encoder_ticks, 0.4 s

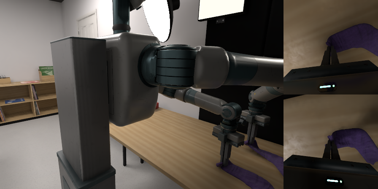R joints 88 32 -118 68 -80 62 -127, 723 -296 52, 0 0 -100, -31 -95 0, 4. L joints 68 -19 -98 72 70 -82 79, 454 -266 23, 0 0 -100, -25 -97 0, 4. Torso joints 753. Base. Camera -292 -520 512, 64 74 -22, 76 -65 0
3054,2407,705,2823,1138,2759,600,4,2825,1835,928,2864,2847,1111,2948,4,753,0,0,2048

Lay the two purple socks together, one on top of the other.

3125,2422,723,2885,1149,2826,594,4,2832,1881,940,2908,2850,1099,2975,4,754,0,0,2048
